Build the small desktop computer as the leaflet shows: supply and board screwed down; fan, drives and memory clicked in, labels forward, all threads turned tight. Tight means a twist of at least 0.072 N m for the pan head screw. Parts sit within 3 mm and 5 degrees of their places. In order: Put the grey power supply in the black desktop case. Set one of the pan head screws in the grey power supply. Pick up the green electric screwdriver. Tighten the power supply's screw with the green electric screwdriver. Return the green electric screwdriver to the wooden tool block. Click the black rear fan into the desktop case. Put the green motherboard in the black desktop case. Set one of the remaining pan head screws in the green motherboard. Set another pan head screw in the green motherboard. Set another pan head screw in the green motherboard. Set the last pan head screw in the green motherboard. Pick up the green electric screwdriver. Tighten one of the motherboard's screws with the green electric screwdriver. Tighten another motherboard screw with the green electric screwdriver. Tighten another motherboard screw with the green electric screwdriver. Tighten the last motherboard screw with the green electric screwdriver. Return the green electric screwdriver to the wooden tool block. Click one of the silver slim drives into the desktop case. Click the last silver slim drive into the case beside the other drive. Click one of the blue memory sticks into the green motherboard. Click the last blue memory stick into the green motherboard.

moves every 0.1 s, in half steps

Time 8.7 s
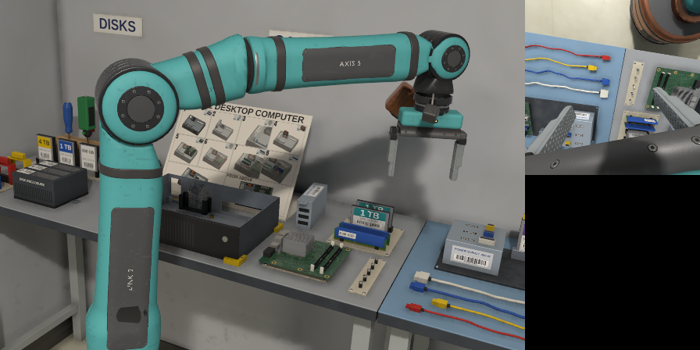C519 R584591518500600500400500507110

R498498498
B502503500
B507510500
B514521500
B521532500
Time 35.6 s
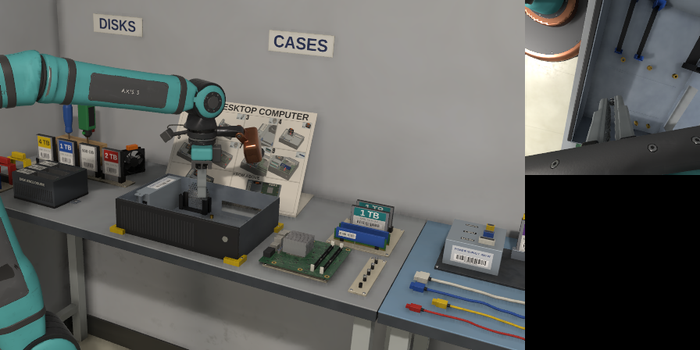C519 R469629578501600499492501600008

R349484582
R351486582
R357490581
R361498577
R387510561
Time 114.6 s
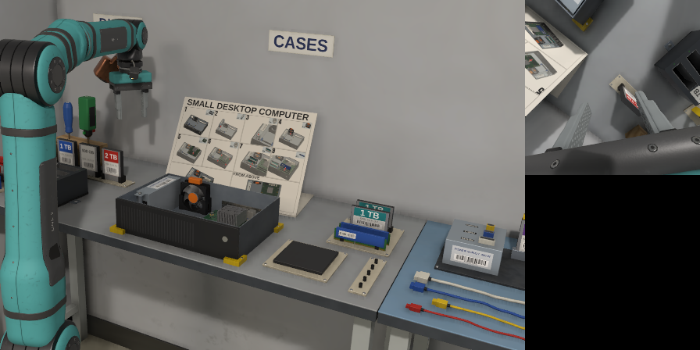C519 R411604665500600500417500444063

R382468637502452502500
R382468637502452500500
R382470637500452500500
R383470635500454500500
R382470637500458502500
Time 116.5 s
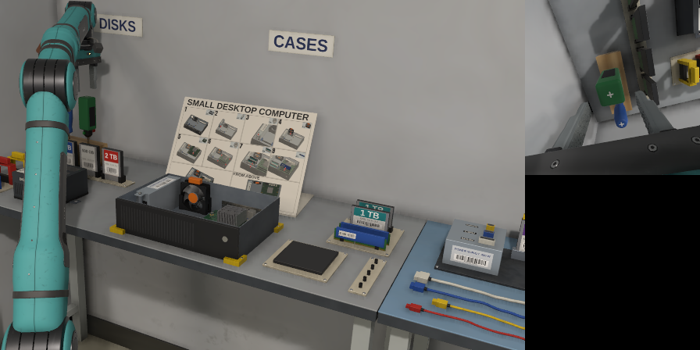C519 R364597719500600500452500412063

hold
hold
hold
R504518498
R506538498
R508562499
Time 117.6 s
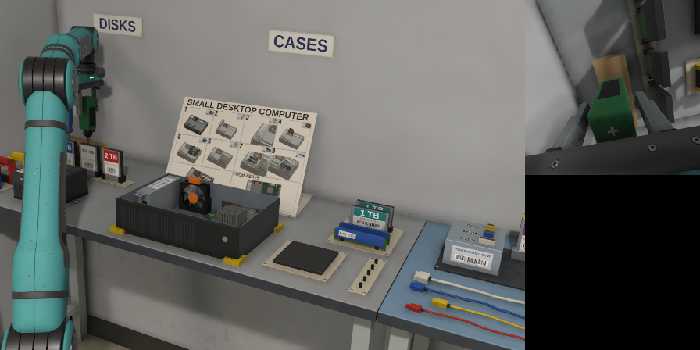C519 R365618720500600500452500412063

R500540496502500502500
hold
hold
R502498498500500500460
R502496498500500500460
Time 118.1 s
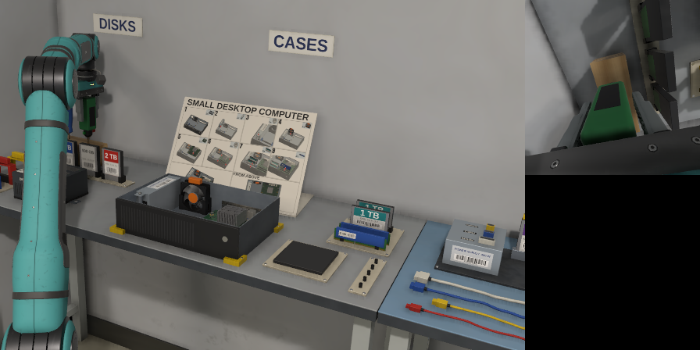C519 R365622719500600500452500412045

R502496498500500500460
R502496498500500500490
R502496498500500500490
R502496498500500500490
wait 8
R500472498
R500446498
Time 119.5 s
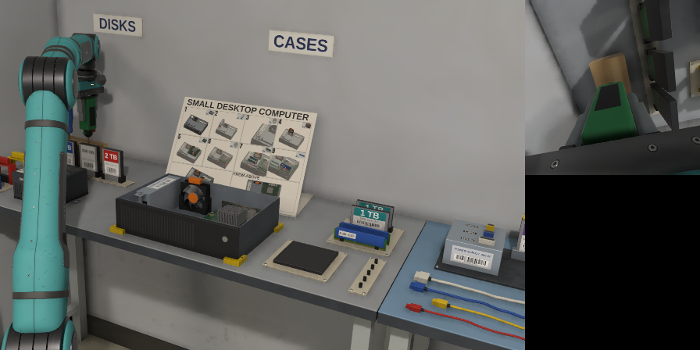C519 R365622719499600499452499412042

R500404498
R502376496
R507366491
R518376477
R541402445
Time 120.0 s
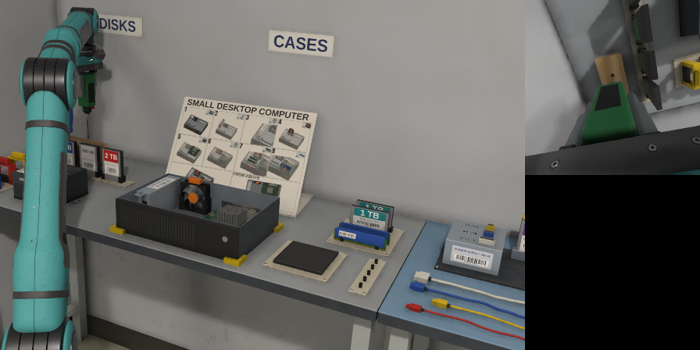C519 R366600718500600500453500412042

R564426411
R586452377
R598468358
R605486350
R607492350
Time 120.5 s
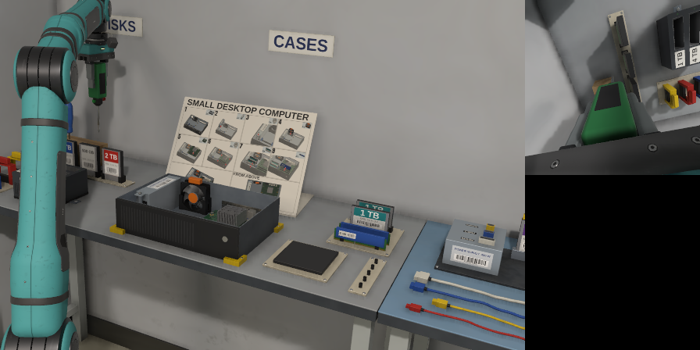C519 R382590696499600500453500412042

R607496350
R607496348500500498500
R607496348
R605496346
R605496348
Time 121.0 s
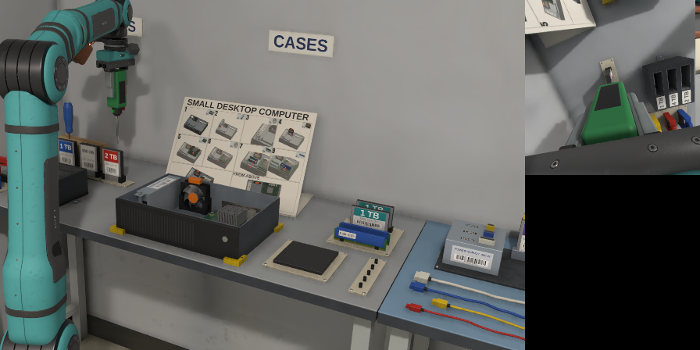C519 R404590666500600500453500412042

R605496348
R607496348
R607496348
R607496348
R605496348
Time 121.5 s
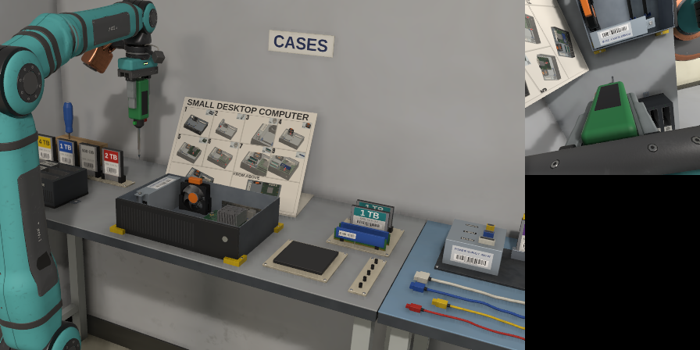C519 R426590635499600501453500412042

R605496348
R605496348
R607496348
R607496350
R604502354
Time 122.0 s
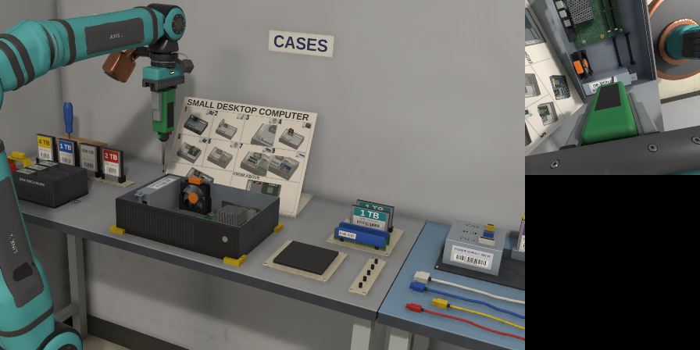C519 R447591605499600501453500412042

R596508363
R577526390
R555544422
R532570456
R516586481
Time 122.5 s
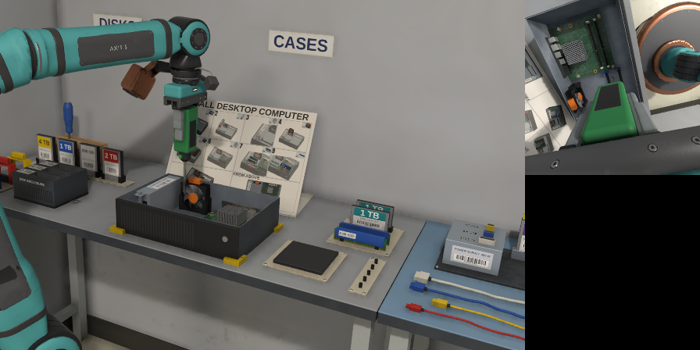C519 R462597584500600500453500412042

R505586492
R500572498
R498546498
hold
hold
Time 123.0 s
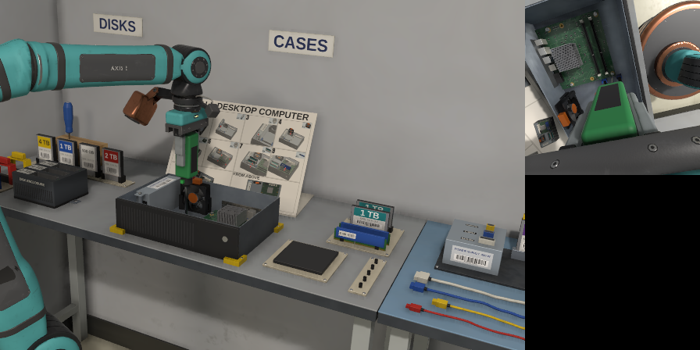C519 R463612583500600500453500412042

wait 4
R498498498
hold
hold
hold
R498512500
R498528500
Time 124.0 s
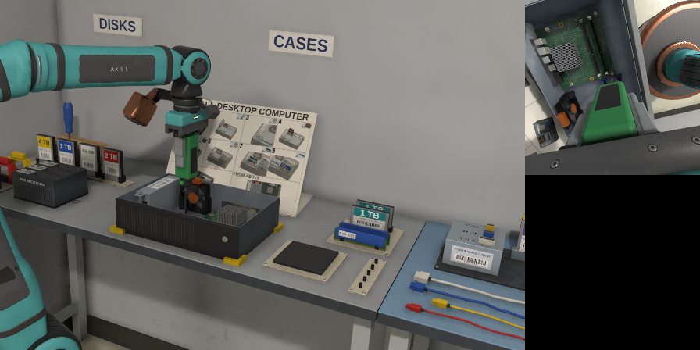C519 R463612584500600500453500412042

R498540498
R500538498
R500532498
R500526498
R498518498500500500500
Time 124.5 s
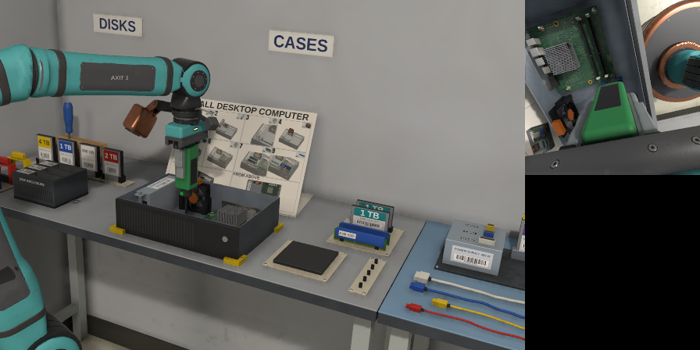C519 R463619583501600500453500412042

hold
hold
hold
hold
hold
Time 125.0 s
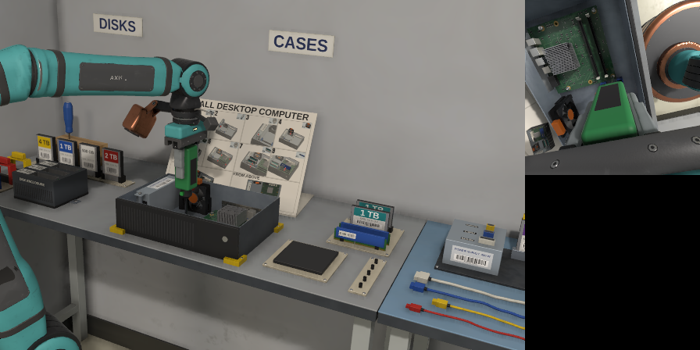C519 R462619583501600500453501412042

hold
hold
hold
hold
hold
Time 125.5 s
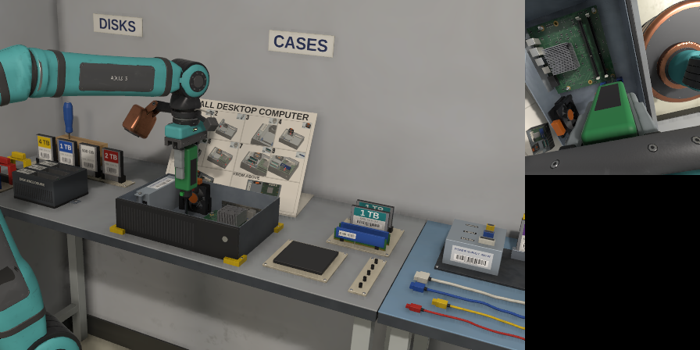C519 R462619583501600500453500412042

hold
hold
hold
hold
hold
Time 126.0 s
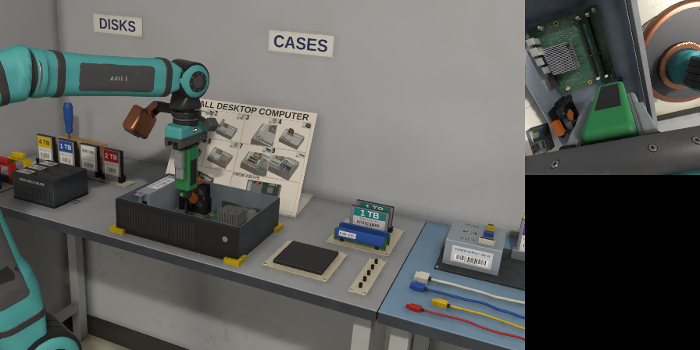C519 R462619583501600500453500412042

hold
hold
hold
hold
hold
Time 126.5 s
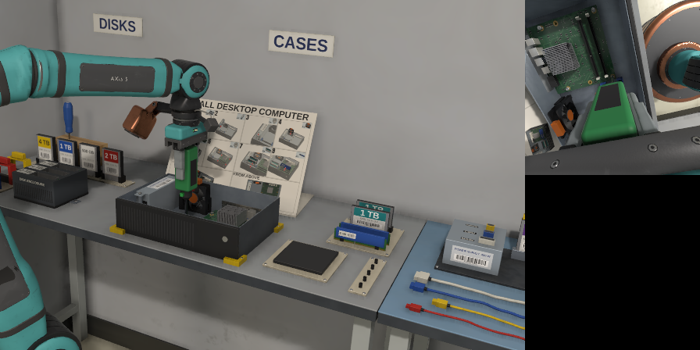C519 R462620583501600500453500412042

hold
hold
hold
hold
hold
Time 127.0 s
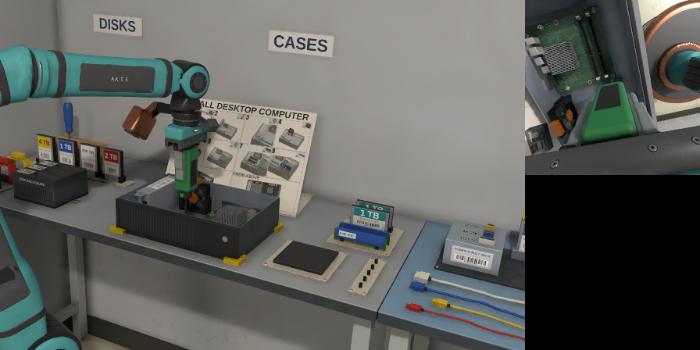C519 R462620584501600500454500411042

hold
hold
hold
R500502498
R500496498
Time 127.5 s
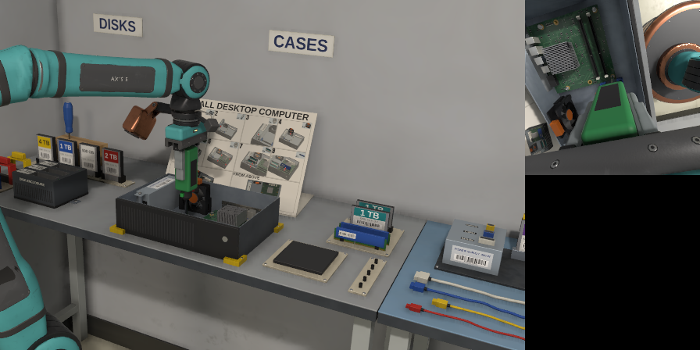C519 R463620584501600500454500411042

R500494498500500500500
R498494498500494500500
R498490498500490500500
R498484498500488500500
R500466498
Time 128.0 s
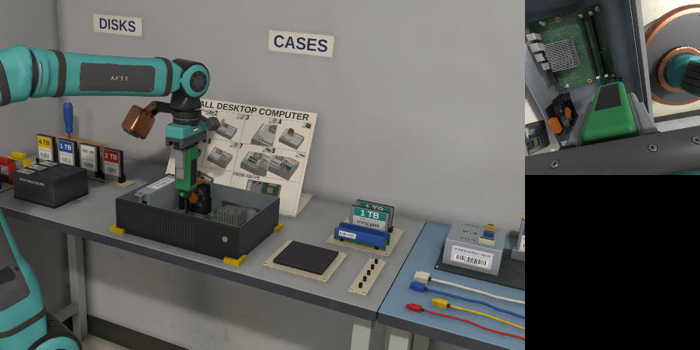C519 R462619583501600500458500409042

R506452497
R534444483500502500500
R567448465500504500500
R605464446500508500500
R628482434500508500500
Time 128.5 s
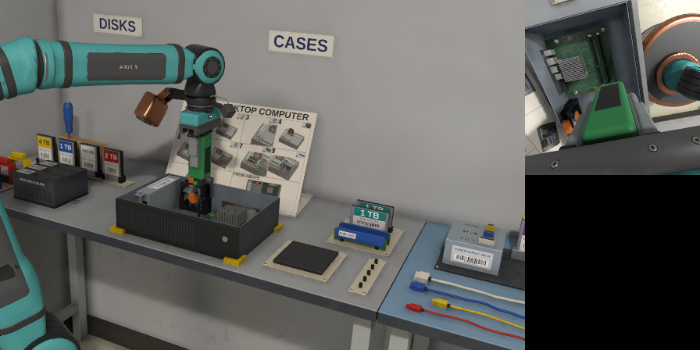C519 R473610578500600500457500410042

R636494431500510500500
R630500434498508500500
R601506446498506498500
R569510462498504498500
R536510477
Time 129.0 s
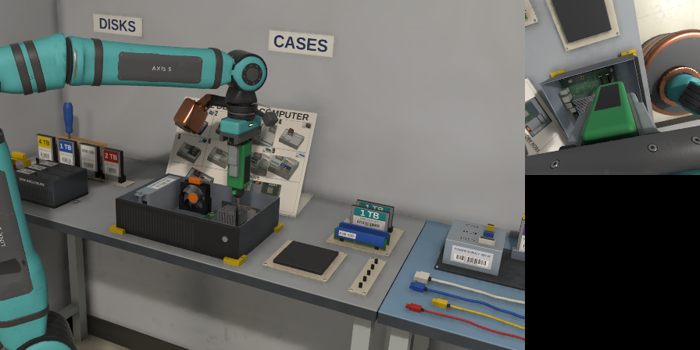C519 R495611568500600500453500412042

R515504489
hold
hold
hold
R498512498
R498528498
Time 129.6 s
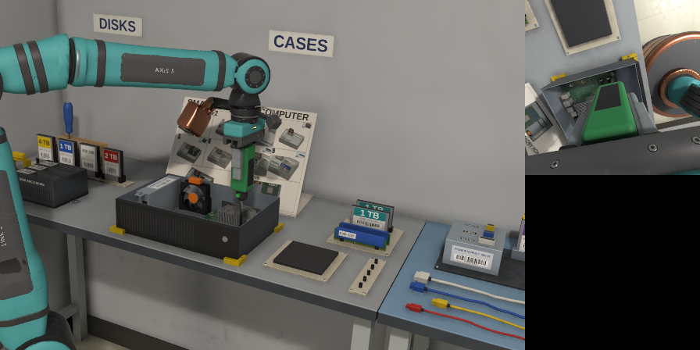C519 R497613567501600500453500412042

R498538498
R498538498
R498532498
R498526498
R498518498
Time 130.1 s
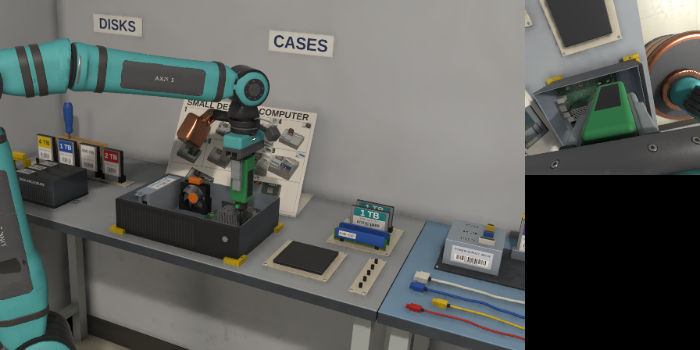C519 R497619567501600500453500412042

hold
hold
hold
hold
hold
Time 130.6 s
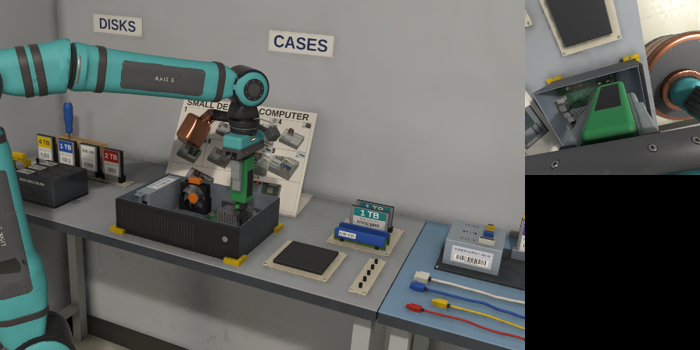C519 R497619567501600500453500412042

hold
hold
hold
hold
hold
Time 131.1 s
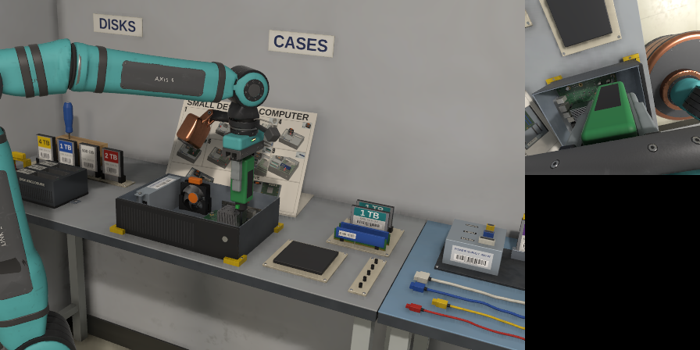C519 R497619567501600500453500412042

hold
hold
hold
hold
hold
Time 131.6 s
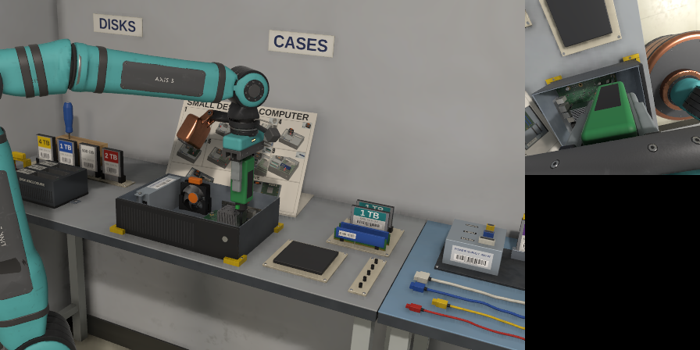C519 R497619567501600500453500412042

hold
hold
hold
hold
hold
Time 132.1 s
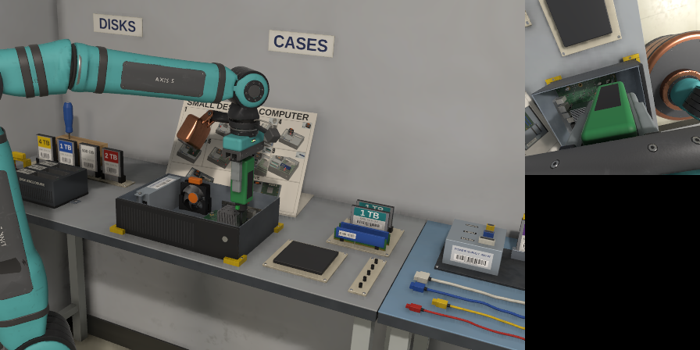C519 R497620567501600500453500412042

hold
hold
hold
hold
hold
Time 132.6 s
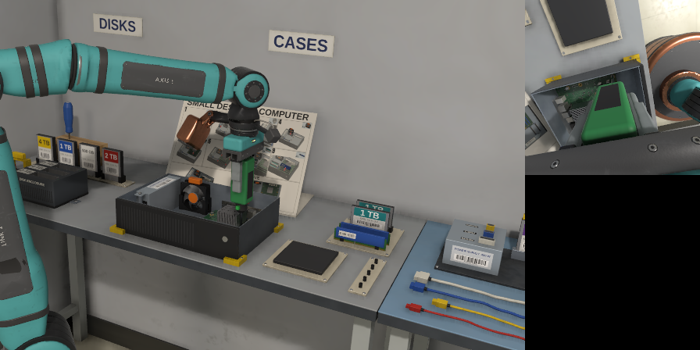C519 R497620567501600500454500411042

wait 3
R498502498
R498496498
R498494498500500500500
R498494498500494500500
R498490498500490500500
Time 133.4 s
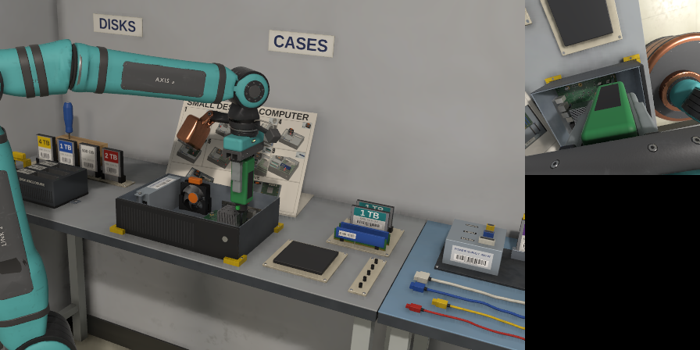C519 R497620567501600500454500411042

R498484498500490500500
R498470498500492500500
R500456502
R510446523500500500500
R524446550500504500500
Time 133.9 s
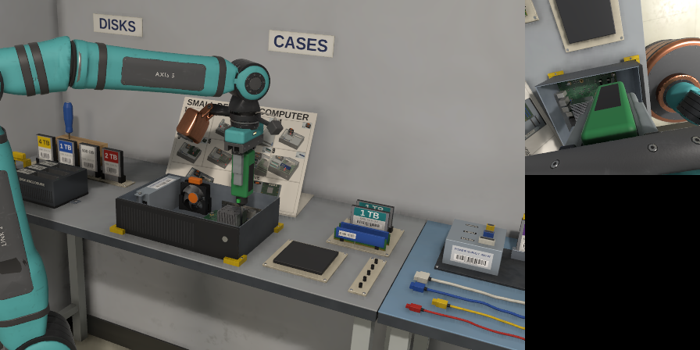C519 R497614568501600500459500409042

R541460586500506500500
R553478611500508500500
R557492617502508500500
R553498609502508500500
R539504584502506500500
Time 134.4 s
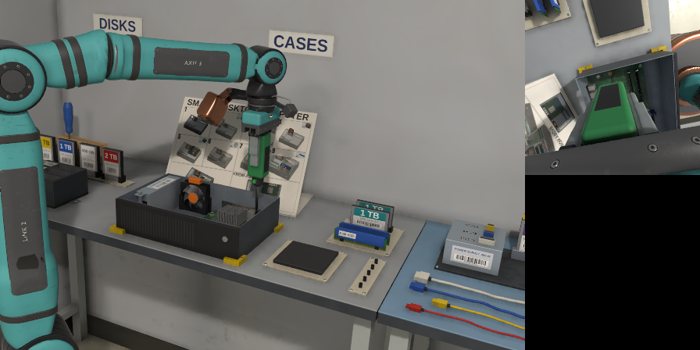C519 R507610588500600499454499411042

R525510556
R512510529
R503502510502502498500
R500498502
hold
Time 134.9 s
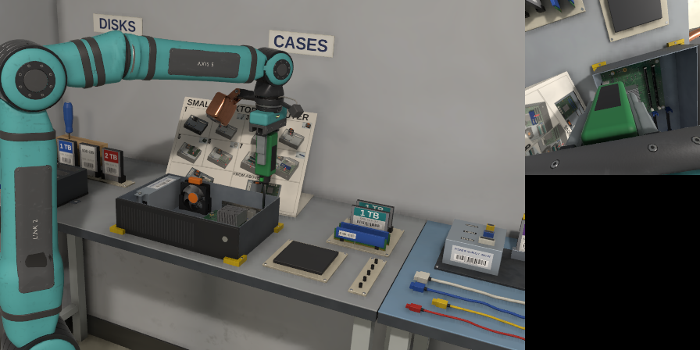C519 R511612596501600500452500412042

R498496498500500500500
hold
R498504498
R498520498
R498534498
R498538498
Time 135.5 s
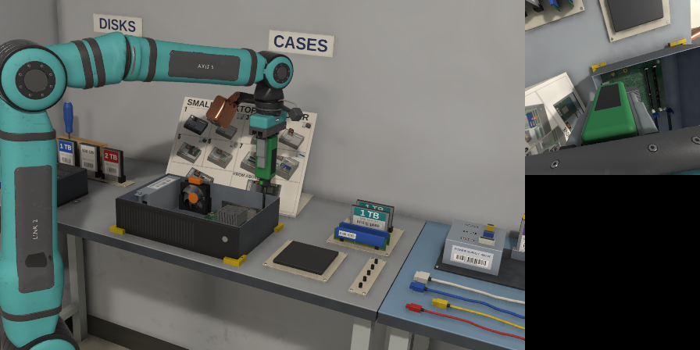C519 R511615596500600500452500412042

R498534498
R498528498
R498520498
R498518498
hold
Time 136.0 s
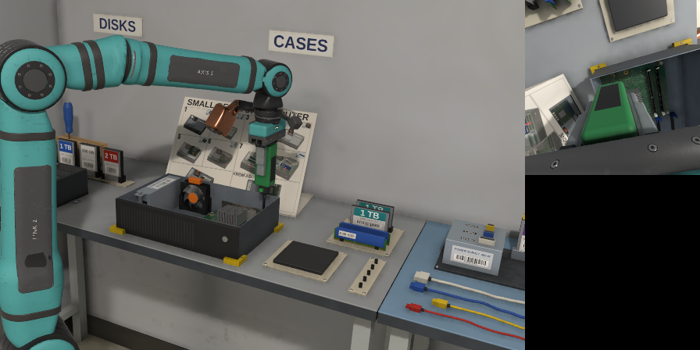C519 R511619595501600500452501412042

hold
hold
hold
hold
hold
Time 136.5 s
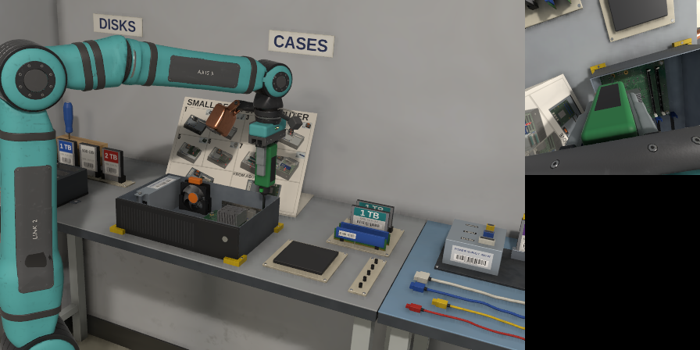C519 R511619595501600500452500412042

hold
hold
hold
hold
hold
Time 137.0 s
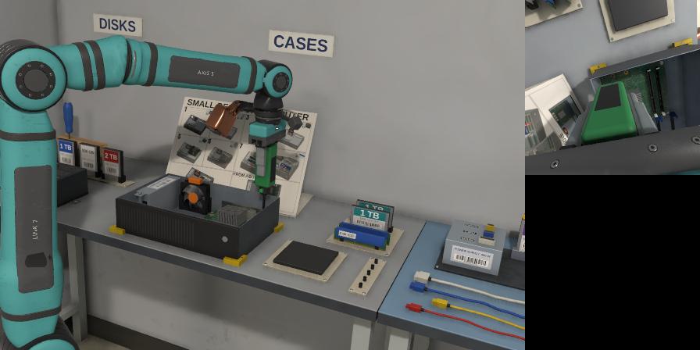C519 R511619596501600500452500412042

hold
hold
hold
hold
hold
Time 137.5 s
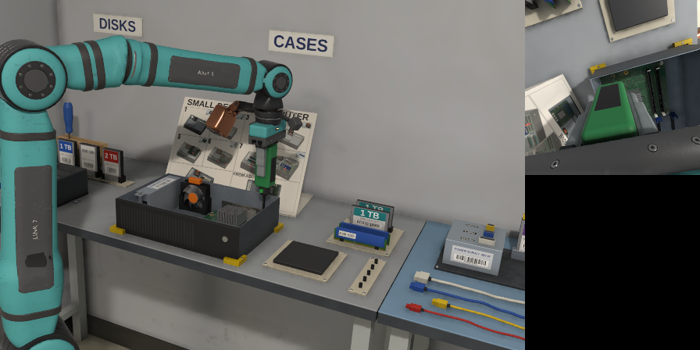C519 R511620596501600500452500412042

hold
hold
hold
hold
R498510500498500500500
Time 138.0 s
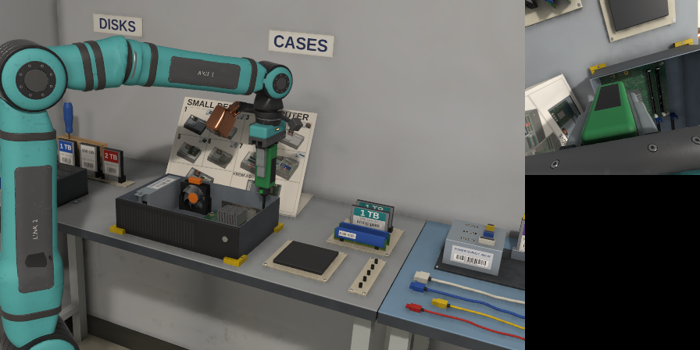C519 R511620595501600500453500412042

hold
hold
hold
hold
hold
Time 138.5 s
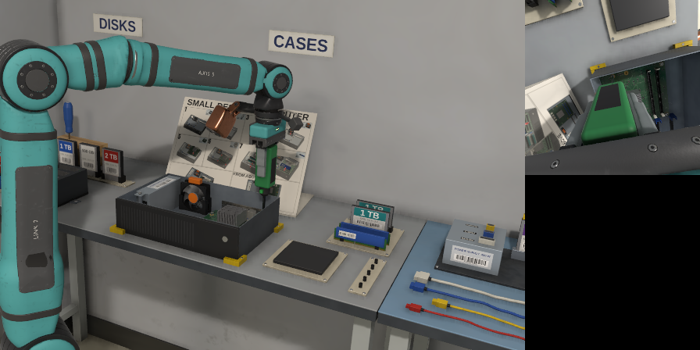C519 R511620596500600499454500411042

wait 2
R498502498
R498498498
R498496498500498500500
R498494498500494500500
R498490496500490500500
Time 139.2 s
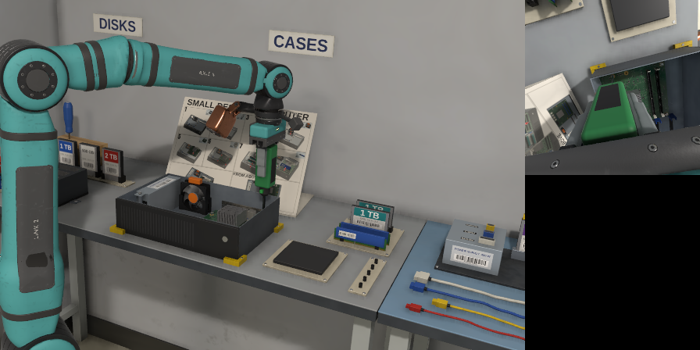C519 R511620596500600499455499411042

R498484496500488500500
R498468496
R496448500
R488426505
R473414512
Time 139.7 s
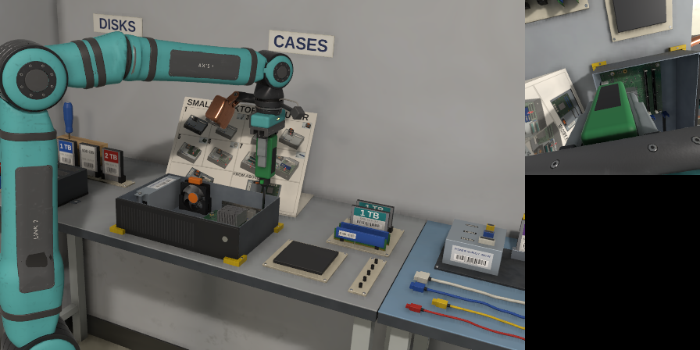C519 R510612596500600499459499409042

R436430527500504500500
R400456546500506500500
R369480561500510500500
R358494567502510500500
R369506561502510500500
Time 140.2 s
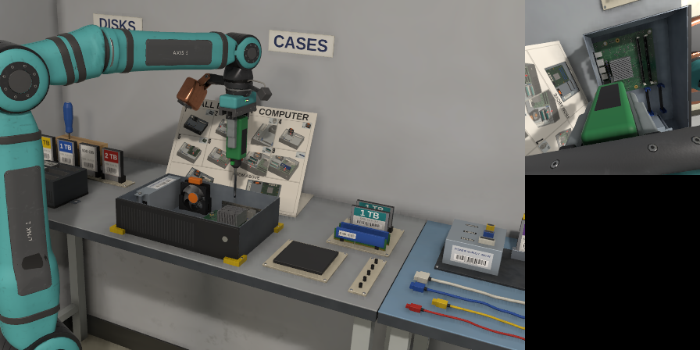C519 R489605606501600499454499411042

R387516551
R425530534502504500500
R456538518
R481532506
hold
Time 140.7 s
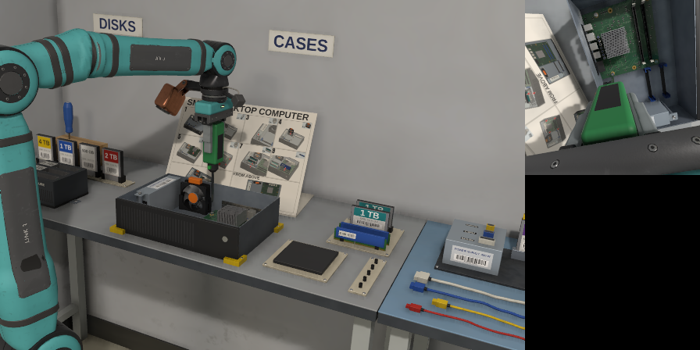C519 R476612612501600499452500412042

hold
hold
hold
R498514498
R498528496
R498540496
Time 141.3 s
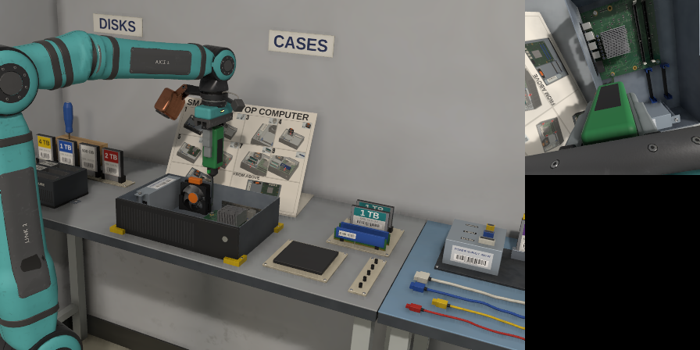C519 R476615612501600499452500412042

R498536496
R498530498
R498526498
R498518498
hold
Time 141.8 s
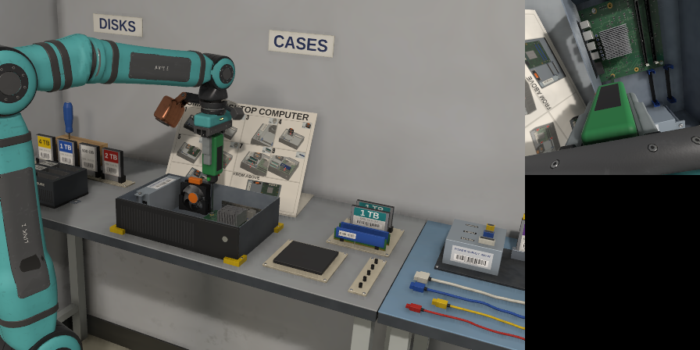C519 R476619612501600500452501412042

hold
hold
hold
hold
hold
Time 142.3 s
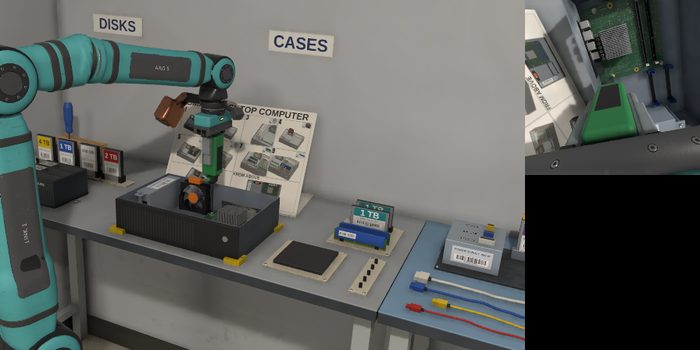C519 R476619612501600500452500412042

hold
hold
hold
hold
hold
